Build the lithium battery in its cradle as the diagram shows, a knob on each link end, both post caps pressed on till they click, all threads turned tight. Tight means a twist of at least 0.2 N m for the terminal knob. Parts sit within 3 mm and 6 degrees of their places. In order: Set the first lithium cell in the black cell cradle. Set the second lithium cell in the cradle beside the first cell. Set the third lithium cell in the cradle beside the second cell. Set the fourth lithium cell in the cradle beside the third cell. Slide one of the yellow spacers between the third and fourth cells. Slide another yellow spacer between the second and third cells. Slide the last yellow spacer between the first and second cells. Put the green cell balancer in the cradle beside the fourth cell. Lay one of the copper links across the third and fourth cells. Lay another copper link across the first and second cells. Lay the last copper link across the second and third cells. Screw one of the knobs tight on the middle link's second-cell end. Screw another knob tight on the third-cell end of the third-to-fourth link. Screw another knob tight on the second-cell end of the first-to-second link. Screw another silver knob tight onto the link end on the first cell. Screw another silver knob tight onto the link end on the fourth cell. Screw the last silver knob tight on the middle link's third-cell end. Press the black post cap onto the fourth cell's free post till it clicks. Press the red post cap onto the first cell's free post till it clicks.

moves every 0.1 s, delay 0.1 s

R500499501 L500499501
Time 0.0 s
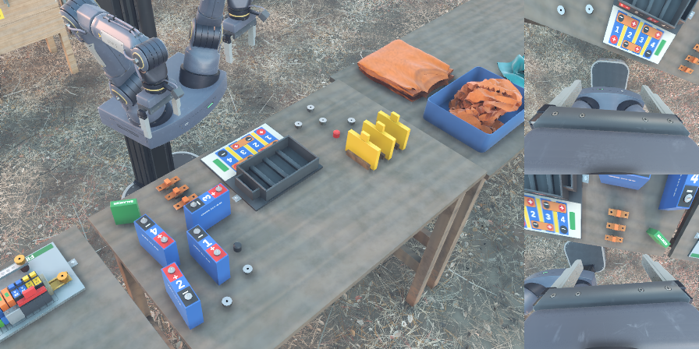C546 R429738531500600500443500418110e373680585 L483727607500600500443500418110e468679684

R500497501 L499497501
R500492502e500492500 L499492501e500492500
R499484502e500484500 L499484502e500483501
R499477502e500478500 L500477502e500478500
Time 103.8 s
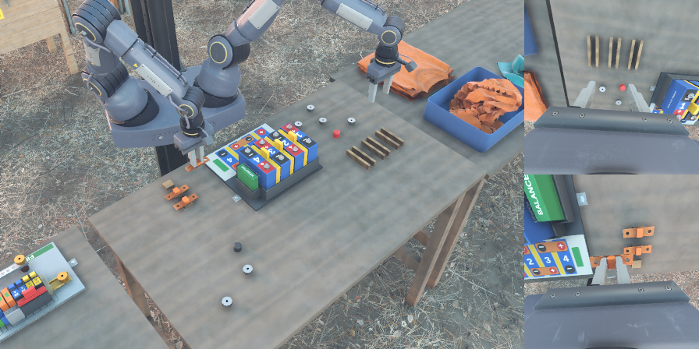C546 R453774531499600500424499435015e397661543 L593751582500600500423500436059e524665609

R551480498
R552480498
R552480498
R551480498
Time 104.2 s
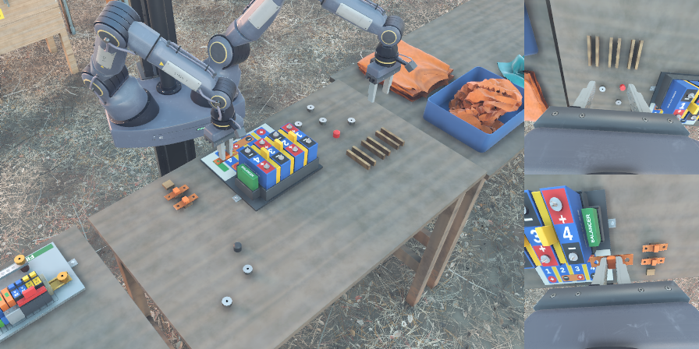C546 R475766530499600500424499435015e409665543 L593751582500600500423500436059e523665609

R553479498
R552481498
R551487498
R546495498
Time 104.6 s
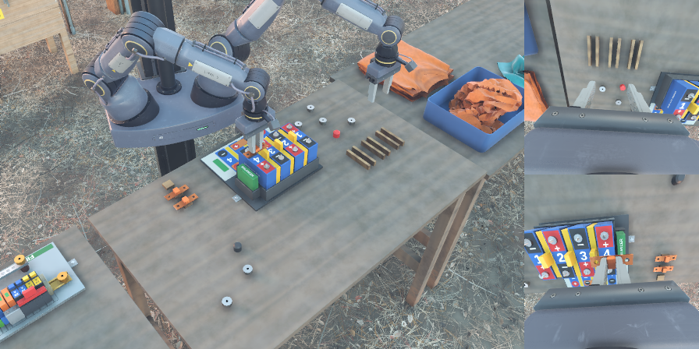C546 R497758529499600500424499435015e423673544 L593751582500600500423500436059e523665609

R531507499
R514515499
R503512499
R499504499
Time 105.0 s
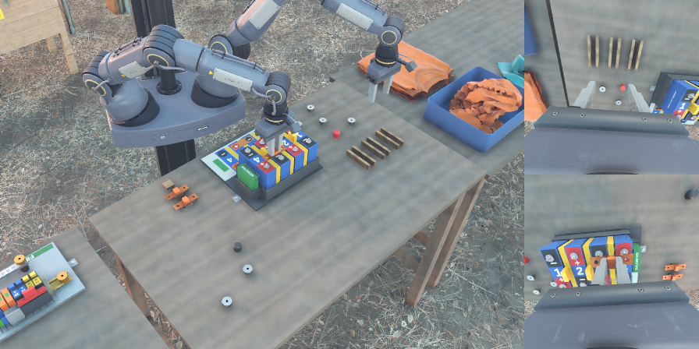C546 R509762528499600500424499435015e435683546 L593751582500600500423500436059e523665609

hold
hold
R499499501
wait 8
R498506501500500499500
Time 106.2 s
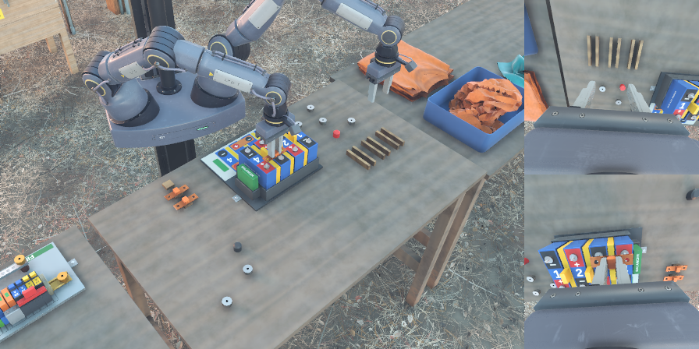C546 R509763528499600500424499435015e435683546 L593751582500600500423500436059e523665609

R497512502
R497514502
R498512501
R498511501
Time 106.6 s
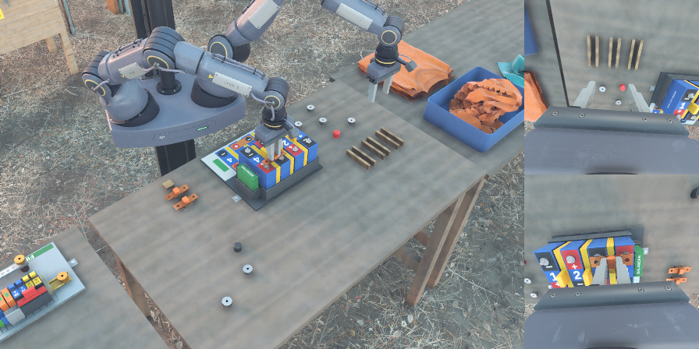C546 R509767529500600500424500435015e435684545 L593751582500600500423500436059e523665609

R498510501
R499506501
hold
hold
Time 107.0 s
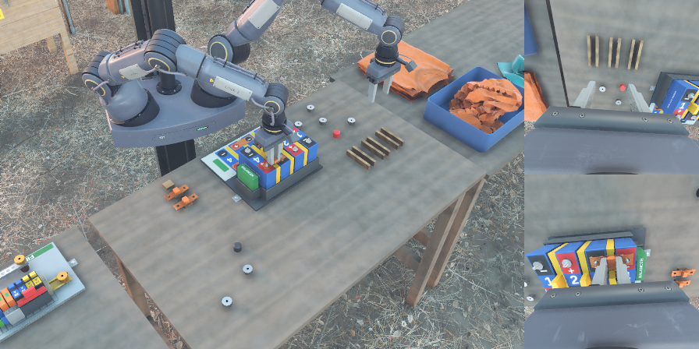C546 R508771529500600500424500435015e436685545 L593751582500600500423500436059e523665609

R499501500500501500510
R499501500500501500508
hold
hold
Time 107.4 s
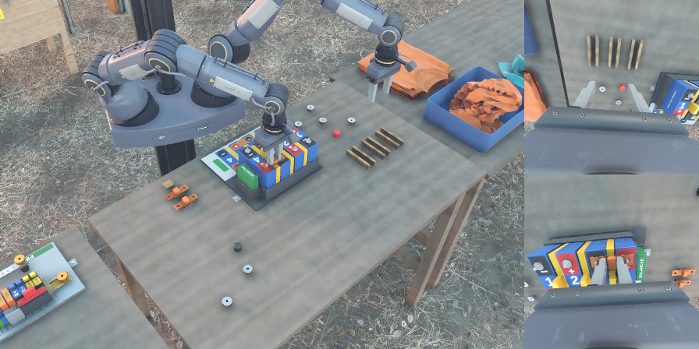C546 R509771529500600500423500436024e436685545 L593751582500600500423500436059e523665609

hold
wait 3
R498489501 L487500496
R495477500500500500503 L475502490500500500497
R482470497 L461503483
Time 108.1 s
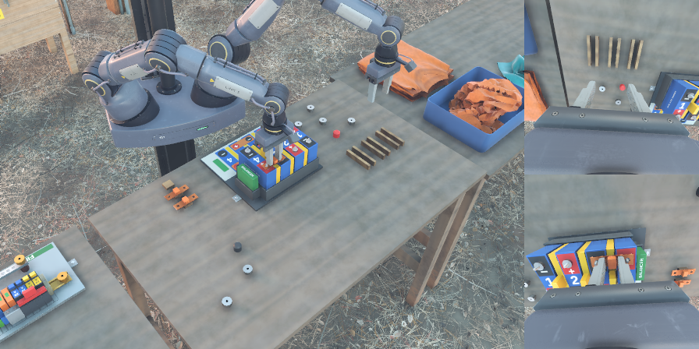C546 R509770528500600500423500436023e436685545 L591751581500600500423500436059e523664609

R465473494500500500505 L451504479
R451482490e459469490 L446504477
R446491489500500500503e456473489 L447505477500500500496
R444495489 L447506477
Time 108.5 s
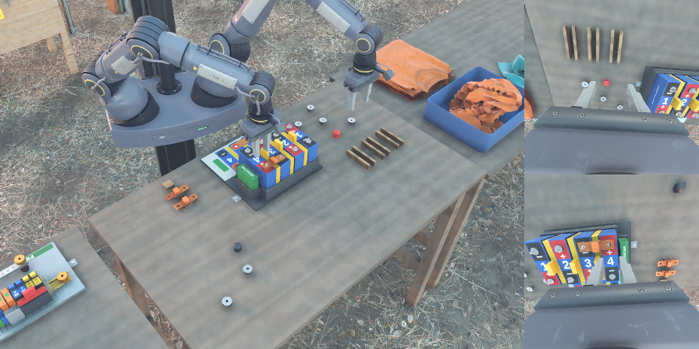C546 R496759526500600500423500436028e424674543 L573753573500600500423500436056e514658612

R443496489500500500503 L446506477
R443496488 L446505477
R443496488500500500503 L446505476500500500497
R444496489 L448505477
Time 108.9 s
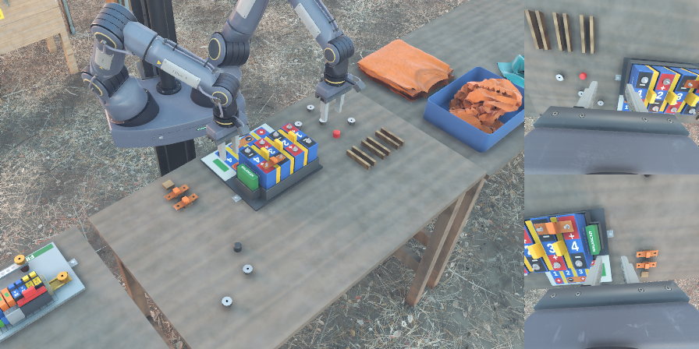C546 R473758521501600500423500436034e405664541 L551756563501600500423500436052e508655614

R443496489 L446505476
R444496488 L447505477
R443496488500500501506 L446505476499500501496
R443496488 L447505477
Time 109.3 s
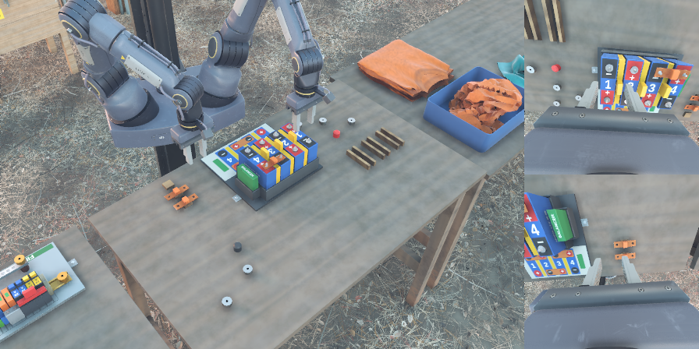C546 R450756516501600500423501436037e387658543 L529759553501600500423501436049e505654612

R444496489 L447506477
R443496488 L446506476500500500500
R444496489500500500505 L447506477500500500497
R444496489 L447505477
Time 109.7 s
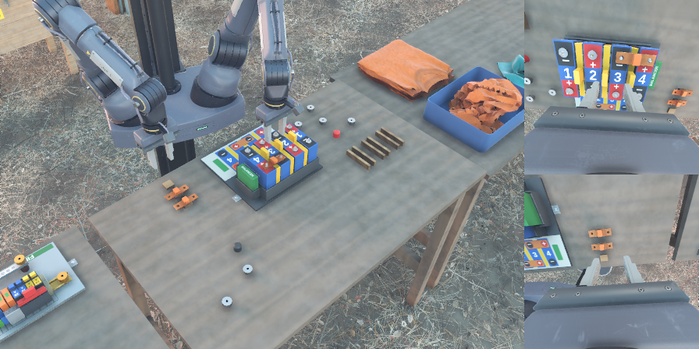C546 R426755511501600500423500436043e371655549 L507761543501600500424500436045e503654605

R443496489500500501503 L447505476
R443496488 L447506476
R444496489500500500503 L447506476500499501496
R445496489 L447506477
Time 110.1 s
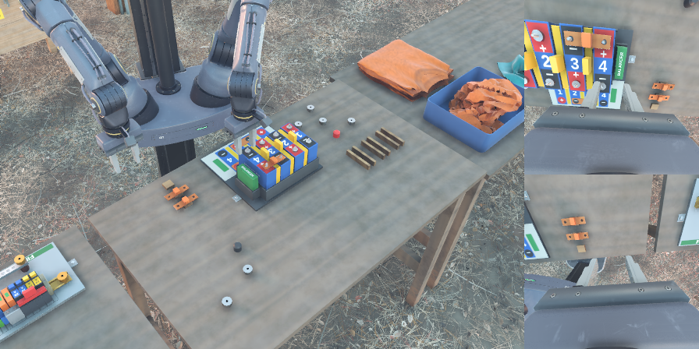C546 R403753506500600500424500436051e360653557 L485764533501600500423500436042e497655592

R444496489500500501503 L447505477
R445496488 L448506477
R448496489 L449508477499500500497
R458497492499500500500 L451516478
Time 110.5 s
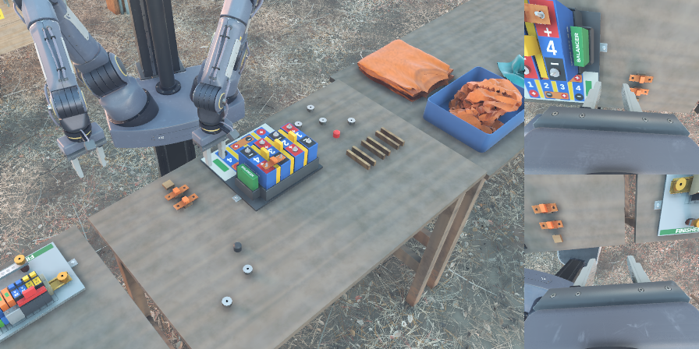C546 R380752501500600500424501435057e354653563 L462766523500600500424500435038e486659579

R471498495 L456525481
R485498498 L466538485
L477544490
L488541495
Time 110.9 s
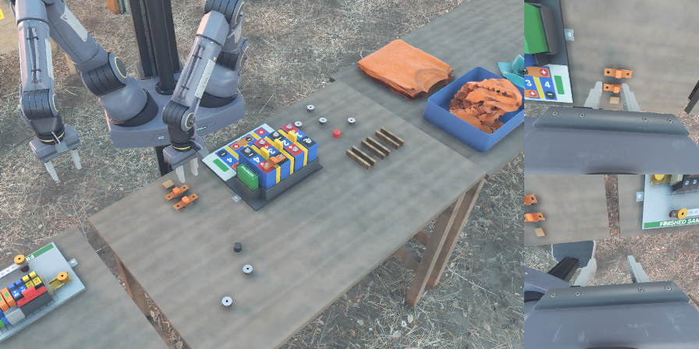C546 R366751498501600500424500435057e352653565 L444777514501600500424501435035e473667566

L496529498
L500517500
L501509501
R500499501
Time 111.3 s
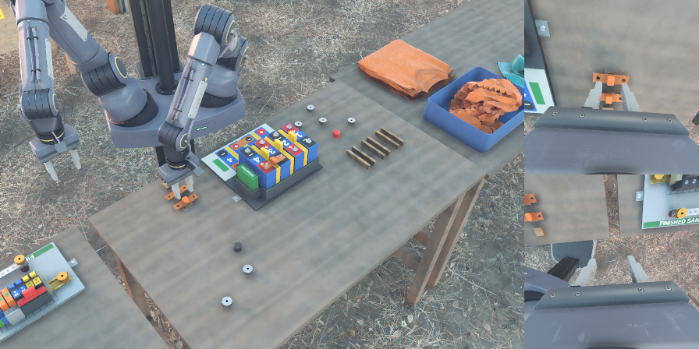C546 R366751498501600500424500435057e352653565 L440790513500600500424500435035e468674558

hold
hold
hold
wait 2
R503499502 L501500502
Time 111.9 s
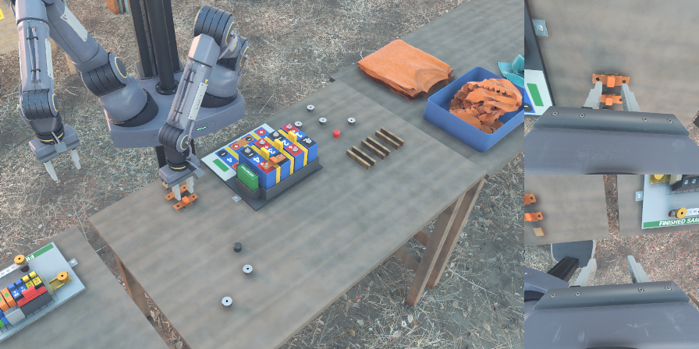C546 R366751498501600500424500435057e352653565 L441791513500600500424500435035e468674558

L502500502
hold
L501499502
hold
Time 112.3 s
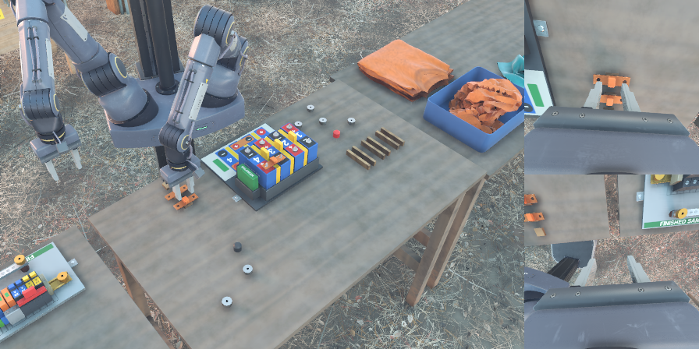C546 R366751498501600500424500435057e353653565 L441791513500600500424500435035e468674558

L500500501
L501506501
L501513502
L501516502
L500515501
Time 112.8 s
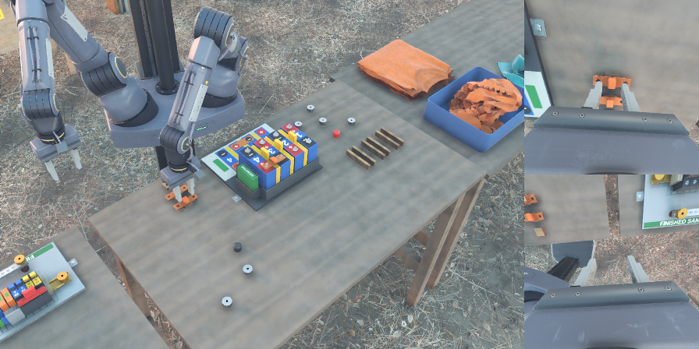C546 R366751498501600500424500435057e353653565 L441794513500600500424500435035e468676557

L501509501
hold
hold
L500499501500500501465
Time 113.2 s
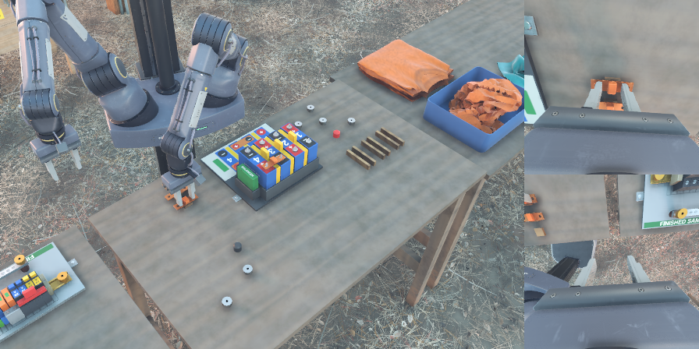C546 R366751498501600500424500435057e353653565 L441799513500600500424500435035e467678555

hold
L501499501500500500500
hold
hold
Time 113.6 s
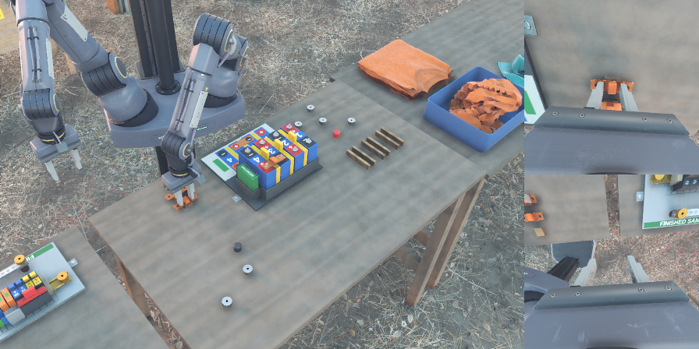C546 R366751498501600500424500435057e353653565 L441798513500600500424500435022e467678554

hold
hold
hold
L500488501
L501474502
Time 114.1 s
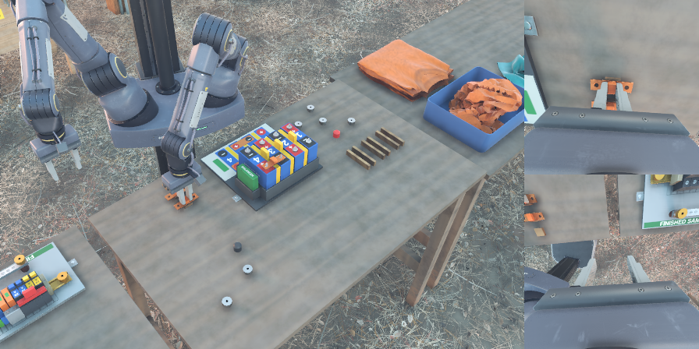C546 R366751498501600500424500435057e353653565 L441798513500600500424500435015e467678554

L505459503
L511450505
L518448508
L526450511
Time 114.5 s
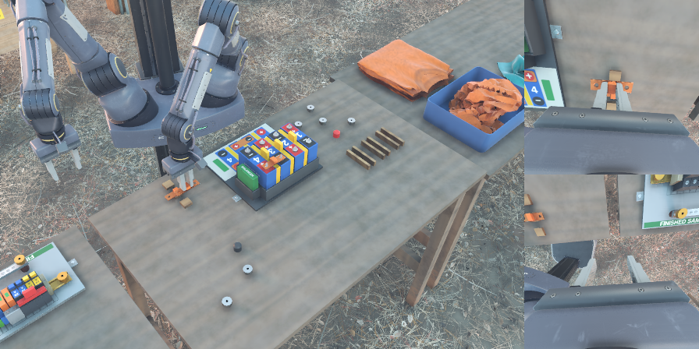C546 R366751498501600500424500435057e353653565 L444781514500600499424500435015e471670562

L536458515
L543467517
L548477519
L551485520
